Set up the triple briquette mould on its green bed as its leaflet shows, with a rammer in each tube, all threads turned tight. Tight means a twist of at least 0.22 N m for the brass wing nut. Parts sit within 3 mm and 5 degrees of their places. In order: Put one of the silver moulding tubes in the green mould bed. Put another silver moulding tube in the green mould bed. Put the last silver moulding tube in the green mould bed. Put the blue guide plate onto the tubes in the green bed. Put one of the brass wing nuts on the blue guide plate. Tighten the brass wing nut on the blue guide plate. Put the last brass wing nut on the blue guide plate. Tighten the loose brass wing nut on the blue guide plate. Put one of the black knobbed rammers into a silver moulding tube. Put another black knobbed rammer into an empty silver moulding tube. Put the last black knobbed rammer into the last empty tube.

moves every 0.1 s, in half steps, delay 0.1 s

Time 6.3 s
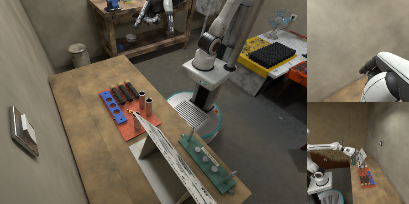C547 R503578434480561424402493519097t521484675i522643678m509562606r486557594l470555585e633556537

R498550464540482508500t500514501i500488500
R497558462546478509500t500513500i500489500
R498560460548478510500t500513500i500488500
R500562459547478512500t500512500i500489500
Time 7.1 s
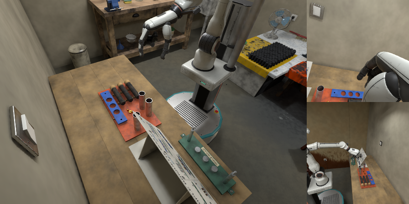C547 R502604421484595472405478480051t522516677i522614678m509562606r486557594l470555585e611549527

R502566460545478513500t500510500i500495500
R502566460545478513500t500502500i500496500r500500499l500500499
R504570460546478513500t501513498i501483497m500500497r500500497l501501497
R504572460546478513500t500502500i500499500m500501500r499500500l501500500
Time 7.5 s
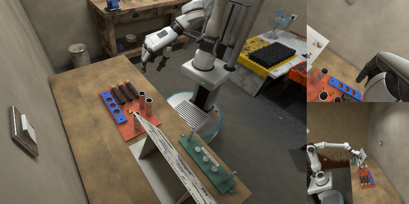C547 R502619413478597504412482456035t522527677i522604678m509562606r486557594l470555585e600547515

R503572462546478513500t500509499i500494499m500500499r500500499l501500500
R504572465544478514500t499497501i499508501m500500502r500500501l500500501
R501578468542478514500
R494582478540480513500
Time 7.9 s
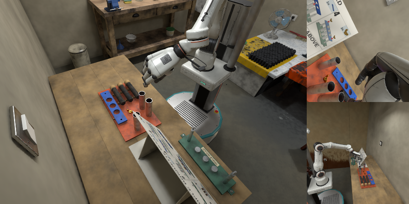C547 R502635406465587533422492438024t522534676i522597677m509562604r486557593l470556584e591549498

R482574501525486508500
R476556520507494505500
R483528523
hold
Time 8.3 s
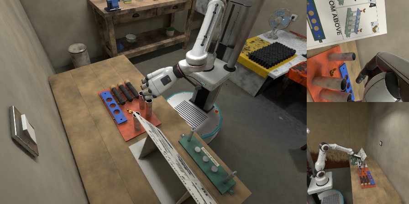C547 R498650405455576547429501430031t521530677i522603678m509562606r486557593l470556584e586553486

R501496503498500499500
hold
hold
hold
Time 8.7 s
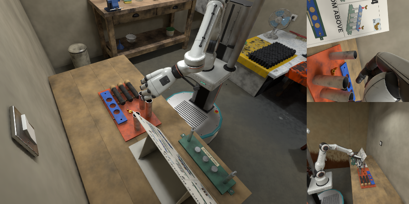C547 R498651406455577546429501429031t521530677i522603678m509562606r486557593l470556584e586553487

hold
R500496504
hold
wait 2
R487516514
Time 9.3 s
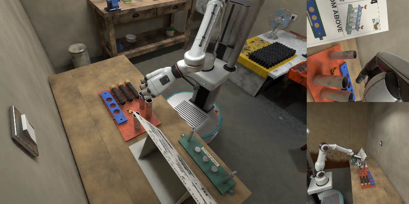C547 R498651406455577546429501429031t521530677i522603678m509562606r486557593l470556584e587553487

R476534527499500502500
R471540531
R476534527
R481532524
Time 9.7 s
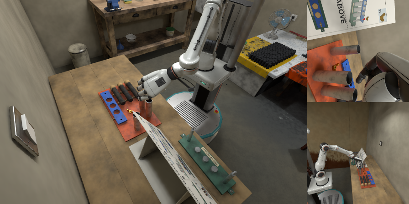C547 R492658411455576546429500430031t521530677i522603678m509562606r486557593l470556584e585553486

R486526518
R493514512
R498502506
hold
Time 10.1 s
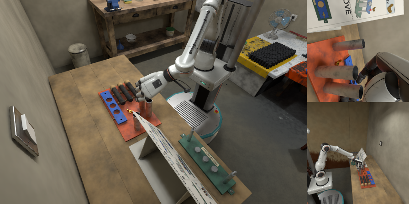C547 R490663414454576546429500430031t521530677i522603678m509562606r486557593l470556584e583554485

hold
Rt500504500i499498500
Rt500507500i499495500
Ri500495500
Rt500505500i500494500
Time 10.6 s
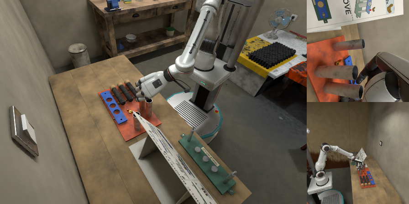C547 R490663414454576546429500429024t521535677i521600678m509562606r486557593l470556584e583554486

Rt500504500i500494500
Rt500504500i500495500
Rt500504500i500494500
Rt500499500i500494500
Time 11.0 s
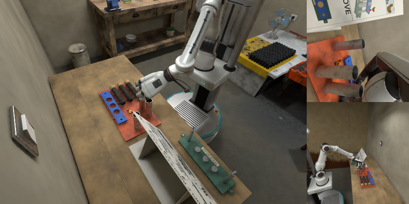C547 R490663414454576546429500429017t521540677i522595678m509562606r486557593l470556584e583554486

Rt500505499i500494499m500500499
Rt501516496i502487496m500500496r500500497l500500497
Rt502526493i503479493m500499495r500500496l501500496
Rt502526492i503478492m500500495r500500496l501501496
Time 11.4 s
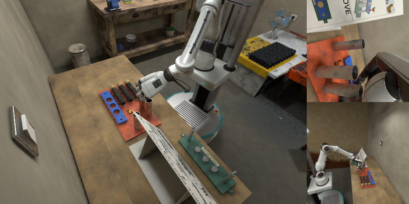C547 R490663414454576546429500429015t521540677i522591678m509562603r486557592l470556582e583554486

Rt502527492i503476492m500500495r500500496l501501496
Rt502526492i504476492m500500496r500500496
Rm500500496r500501496l500501497
Rm500500496r500501496l500501497
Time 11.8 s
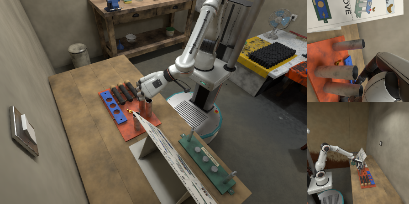C547 R490663414454576546429500429014t522542676i521592678m509562597r486557586l470557578e583554486

Rm500500496r500501496l500501497
Rm500500496r499501496l500501497
hold
R499492502m500501497r499502498l500501498
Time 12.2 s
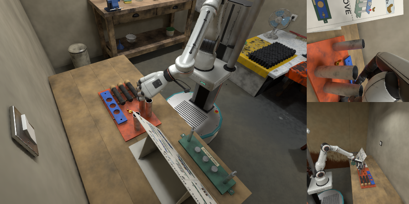C547 R490663414454576546429500429014t522542676i522592678m509562592r486558581l469558574e583554486

R498468499
R497440492499498502500m500502498r500502499
R490426467499494506500
R484428441501490509500
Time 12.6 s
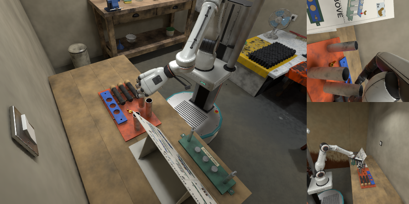C547 R489654412453576545430499429015t522542676i522592678m509564589r486560580l469559572e584553488

R491438420502486510500
R508444414502484510500
R538452421502482505500
R565458434502484501500
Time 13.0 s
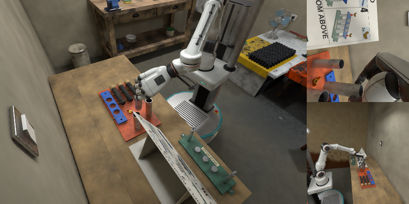C547 R488641394444572541438496422015t522542676i522592678m509564588r486561580l469559572e584554483

R583468444501484498500
R589478449500486496500
R592488448500486496500
R588498447500486496500
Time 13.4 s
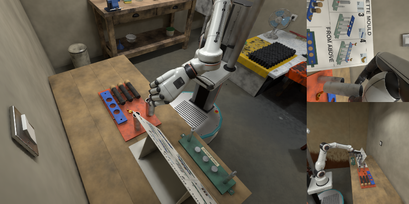C547 R507635380440572535448498415015t522542676i522592678m509564588r486561580l469559572e589554482

R584508442497486497500
R582512435496484498500
R579516432496484498500
R578516429494484498500
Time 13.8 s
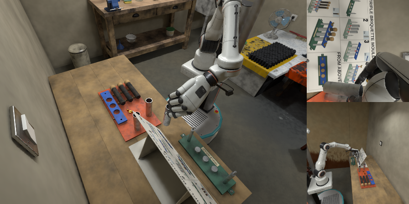C547 R525637366438573527458497409015t522542676i522592678m509564588r486561580l469559572e593555478

R579516434494484498500
R582516442497484497500
R589516449500484496500
R591518461500484496500
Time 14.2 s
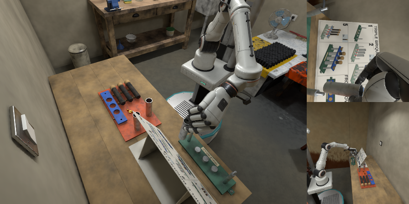C547 R543641351436575519468497405015t522542676i522592678m509564588r486561580l469559572e596559471

R586528472501486494500
R572540485502490494500
R542550494502494494500
R511550500
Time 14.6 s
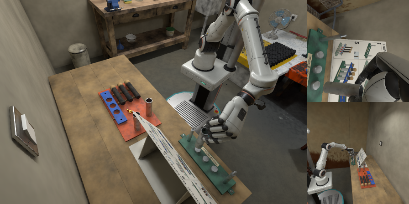C547 R561649345437576515477499403015t522542676i522592678m509564588r486561580l469559572e601562466

R498530504
R498508504
hold
hold
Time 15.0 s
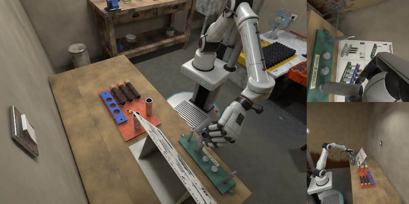C547 R561655344438577514477500403015t522542676i522592678m509564588r486561580l469559572e601563464

R500506504
R499516506
R499518506
R498512504
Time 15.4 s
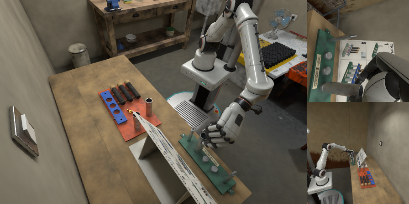C547 R561658345438577514477500403015t522542676i522592678m509564588r486561580l469559572e601563464

R499510502
R501512503
R501514503
R501512503
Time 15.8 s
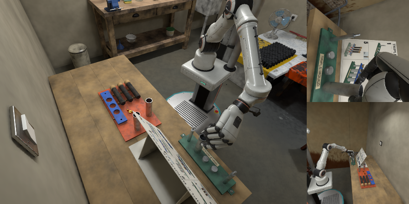C547 R561661345438577514477500403015t522542676i522592678m509564588r486561580l469559572e601564463

hold
R501500503
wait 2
Rt501513497i502487497
Rt501500500i500499500
R498498504t500499500i500501500
Rt500499500i500501500
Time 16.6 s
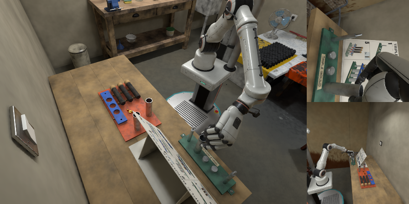C547 R561662345438577514477499403016t521541677i521592678m509564588r486561580l469559572e601564462

Rt500499500i500502500
R499498502t500498500i500502500
Rt500491500i500508500m500498506r500499502l501498504
Rt500491500i500508500m500497510r500497509l500498504
Rm500499512l501497508
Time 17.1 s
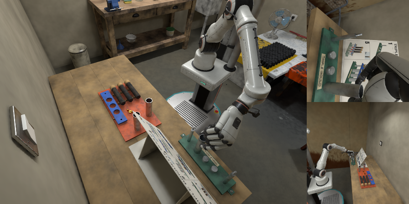C547 R561662345438577514477500403023t521536677i521597678m509563590r486560580l469559573e601564462

Rm499500509r500499504l500499505
R502496501m499501506r500500503l501500504
R516476498r500500503l501500502
R531450498m500500502l501500502
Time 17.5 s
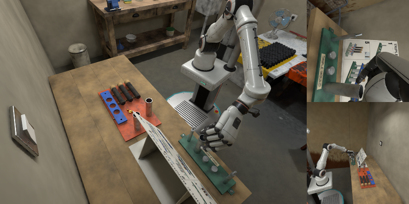C547 R561662345438577514477500403031t521530677i521604678m509562603r486558589l469556581e601564462

R525434508500502500500r500500503l500500502
R503438523502506501500r500500503l500500502
R468456543502510501500
R436476562501512498500l501499501
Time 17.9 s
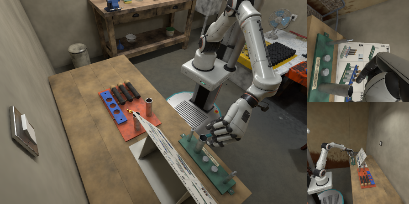C547 R565650346438577515476500403032t521529677i521604678m509561605r486557593l469556583e603561466

R420488570501512498500
R420488570502512501500
R419488572502514501500
R419488572502514501500
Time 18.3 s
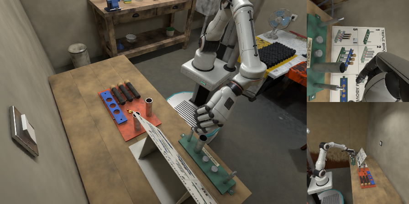C547 R550647361440577521468500405032t521529677i521604678m509561605r486557594l470555585e598556476

R421490573502514501500
R422492571502512501500
R422492571499512502500
R422490571499512502500
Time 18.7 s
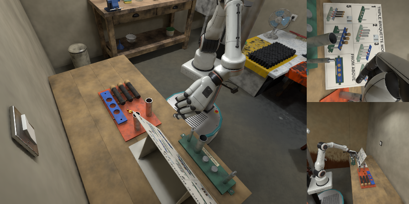C547 R532645376442577527459501409032t521529677i521604678m509561605r486557594l470555585e595552485

R422498569501512503500
R422510565501510503500
R437526551499508502500
R455538533
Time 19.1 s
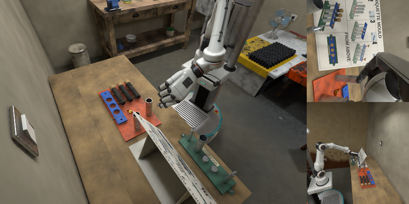C547 R515645391444577531451500413032t521529677i521604678m509561605r486557594l470555584e592550492

R476528516
R492510508502500501500
hold
hold
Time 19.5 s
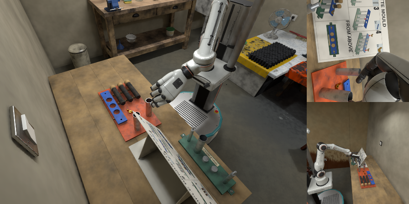C547 R509651396445577532450500414032t521529677i521604678m509561605r486557594l470555585e591551491

hold
hold
R487518510
R473536517
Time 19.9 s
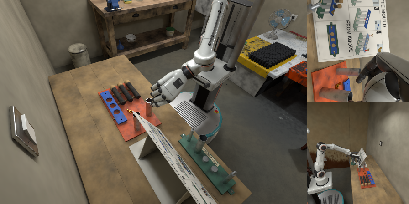C547 R508651396444577532450500414032t521529677i521604678m509561605r486557594l470555584e591551491

R468542519499498502500
R472536519
R477532518
R481524514
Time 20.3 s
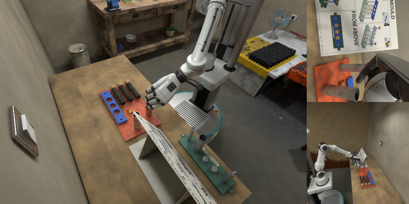C547 R502660399444576532450500413032t521529677i521604678m509561605r486557594l470555585e588552489

R490514509
hold
hold
hold
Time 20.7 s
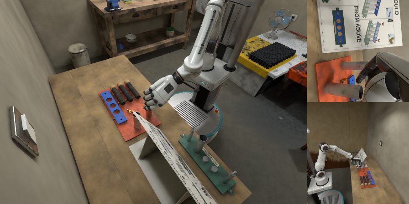C547 R500663400444576532450499413032t521529677i521604678m509561605r486557594l470555585e586552487

Rt501506500i500494500
hold
Rt500505500i500493500
Rt500504500i500493500
Rt500504500i500493500
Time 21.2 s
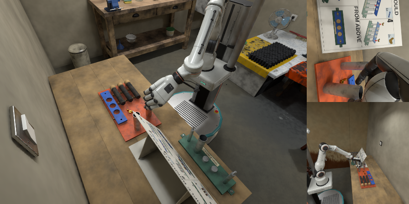C547 R500663400444576532450499413023t522535677i522598679m509561605r486557594l470555585e586552487

Rt500504500i500493500
Rt500505500i500493500
Rt500504499i500494498
Rt501514496i502486495m500500497r500500497l500501497
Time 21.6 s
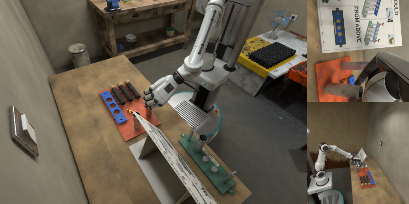C547 R500663400444576532450499413017t522538677i522591679m509561605r486557594l470555585e586552487

Rt502523493i504478492m500500495r500500496l501500496
Rt502526492i504476492r500500496l501501496
Rm500500495r500500496l501501496
Rt502525493m500500496r500500496
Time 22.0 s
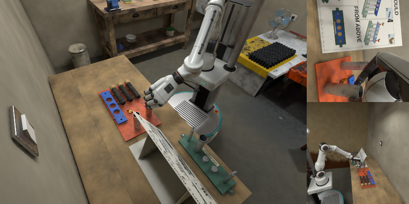C547 R500663400444576532450499413015t522539676i523589678m509562601r486557590l470556581e586552487

Rm500500496r500501496l500501497
Rm500500496r500501496l500501497
Rm500500496r500501496l500501497
Rm500500496r499501496l500501497
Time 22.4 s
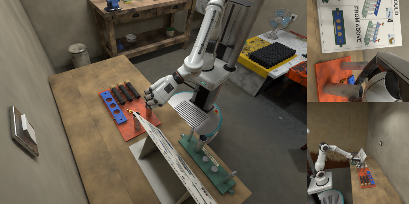C547 R500663400443576532450499413015t522539676i523589678m509562595r486558585l470558576e586552487

R501482503m500501496r499501497l500501497
R502454501
R518438484498498499500m500502498r500502498l500501499
R546448459501494498500
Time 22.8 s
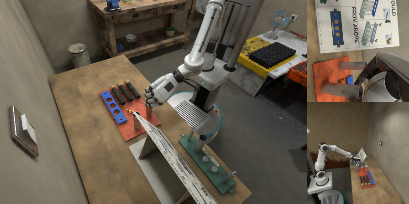C547 R500658400443576532450499413015t522539676i523589678m509563590r486559581l469559573e587552490

R565466439501492498500
R571478426500492500500
R566488422499492502500
R562492418499490502500
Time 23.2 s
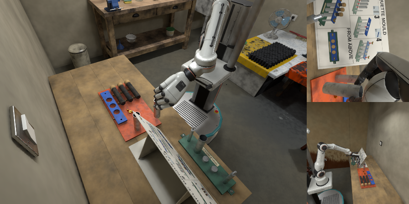C547 R513650387442577529455499411016t522539676i523589678m509564589r486560579l469560572e591552488

R558492416497490501500
R557494413497490501500
R558496412497490501500
R558496416495490502500
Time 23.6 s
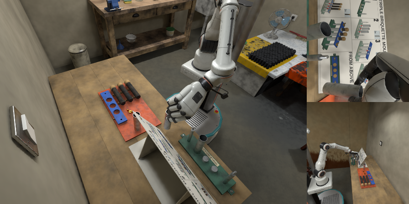C547 R526649368439576524461498408016t522539676i523589678m509564589r486560579l469560572e592556477

R559494419493490501500
R560492417493490501500
R562492418495488502500
R568490423496488500500
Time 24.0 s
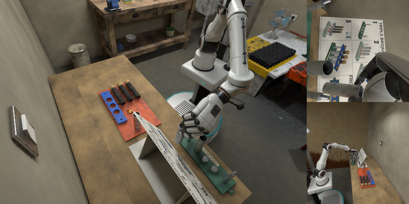C547 R539648348437576518467495406016t522539676i523589678m509564589r486560579l469560572e595562466

R578486435496488498500
R587484455499490497500
R590494478503492497500
R586510493506494496500
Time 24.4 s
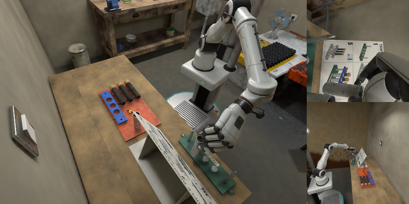C547 R556647333436576513475495403016t522539676i523589678m509564589r486560579l469560572e600567458

R560530502506496496500
R524542504503498499500
R505540504
R498516504
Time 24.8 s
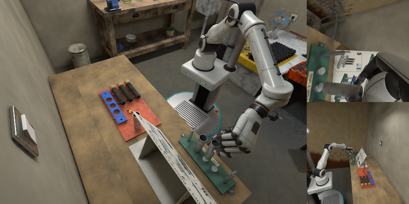C547 R569653332437576514478500403016t522539676i523589678m509564589r486560579l469560572e605570455

hold
R500496504
hold
hold
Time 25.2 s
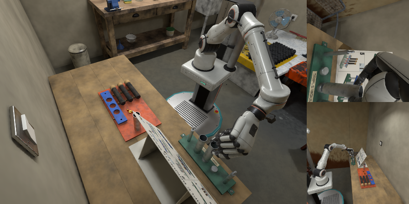C547 R569655332437577514478499403016t522539676i523589678m509564589r486560579l469560572e605570455

R498506504
R498514504497500501500t503525493r499501500
R498516504
R501512503
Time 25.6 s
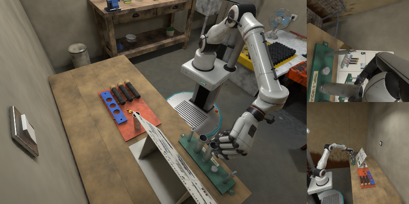C547 R569657333437577514478499403016t522539676i523589678m509564589r486561580l469560572e604571455

R501512503
R500512504
R500512504
R501510503
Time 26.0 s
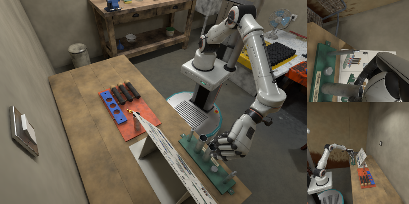C547 R569661333437576513478498403016t522539676i523589678m509564589r485561580l469560572e605571454

hold
R499500502
R498500504
hold
Rt503519495i502482495
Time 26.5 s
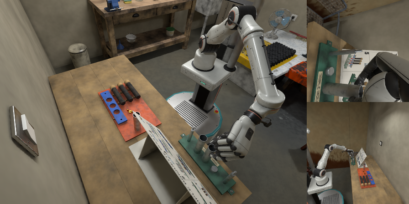C547 R569662333437576513478498403016t522539676i522589678m509564589r485561580l469560572e605572453

Rt501507499i501494499
Rt500499500i500501500
R498498504t500499500
Rt500498500i500501500
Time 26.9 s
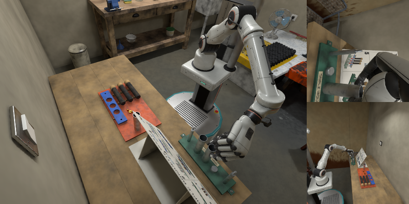C547 R569662333437576513478498403019t521538677i522591678m509564589r485561580l469560572e605572453

Rt500498500i500502500
Rt500495500i500507500m500499502r500499502l500499502
Rt500491500i499511500m500501505r500500505l500500504
Rt500494500m500497511r500498505l500498505
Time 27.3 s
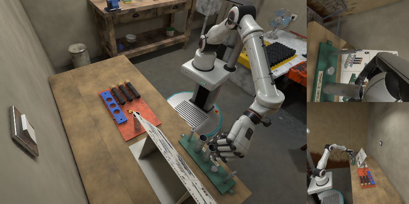C547 R569662333437576513478498403025t521534677i522597678m509564591r485560581l468559574e605572454

Rt500498500m500498511r501496506l502497508
R502494501m500499509r501497506
R516476498m500500503r500498505l501498504
R529452497m500500503l500500502
